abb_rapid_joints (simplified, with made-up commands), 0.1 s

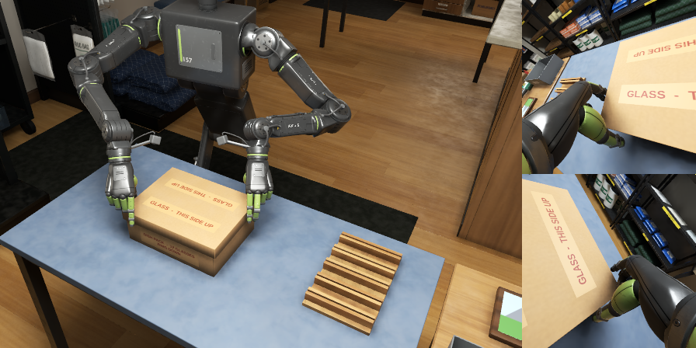R joints 79 12 -93 65 -115 48 -144, 630 25 110, -6 4 -100, 89 46 -3, 65, tips 14 -7 124, 14 101 125, 6 44 74, -10 40 66, -21 39 59. L joints 23 56 -31 117 28 -81 68, 488 323 102, 3 -8 -100, -89 -46 1, 89, tips 13 5 124, 22 -103 125, 7 -96 125, -10 -41 61, -21 -40 56. Torso joints 466. Base. Camera 1456 669 981, -76 -25 -60, -33 94 3
T_ROB_R: MoveAbsJ [79.3,12.1,-93.1,65.1,-115.0,48.0,-144.5], v10, fine, tool0;
T_ROB_R: g_MoveTo 64.7;
T_ROB_R: Set_thumb [14.3,-7.3,124.3];
T_ROB_R: Set_index [14.5,101.4,125.0];
T_ROB_R: Set_middle [6.3,43.6,73.9];
T_ROB_R: Set_ring [-9.5,40.3,65.7];
T_ROB_R: Set_little [-21.2,38.9,59.3];
T_ROB_L: MoveAbsJ [23.1,55.8,-31.2,116.7,27.7,-80.9,68.4], v10, fine, tool0;
T_ROB_L: g_MoveTo 89.0;
T_ROB_L: Set_thumb [13.2,4.7,124.3];
T_ROB_L: Set_index [22.3,-102.5,125.1];
T_ROB_L: Set_middle [6.6,-96.1,125.1];
T_ROB_L: Set_ring [-10.2,-41.1,61.3];
T_ROB_L: Set_little [-21.3,-40.0,55.8];
Set_torso [465.7];
Set_base [0.0,0.0,0.0];

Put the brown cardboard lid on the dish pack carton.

T_ROB_R: MoveAbsJ [82.5,13.7,-91.5,65.9,-111.5,50.8,-147.0], v300, fine, tool0;
T_ROB_R: g_MoveTo 65.2;
T_ROB_R: Set_thumb [16.0,-8.0,124.2];
T_ROB_R: Set_index [14.5,101.0,125.2];
T_ROB_R: Set_middle [6.3,43.6,73.7];
T_ROB_R: Set_ring [-9.5,40.3,65.4];
T_ROB_R: Set_little [-20.6,39.0,59.7];
T_ROB_L: MoveAbsJ [24.4,59.5,-27.9,120.2,32.9,-84.0,67.6], v200, fine, tool0;
T_ROB_L: g_MoveTo 94.8;
T_ROB_L: Set_thumb [13.8,7.9,124.3];
T_ROB_L: Set_index [23.3,-103.2,125.1];
T_ROB_L: Set_middle [6.6,-101.8,125.0];
T_ROB_L: Set_ring [-10.2,-40.6,63.9];
T_ROB_L: Set_little [-21.3,-40.0,57.3];
Set_base [0.1,-0.1,0.0];
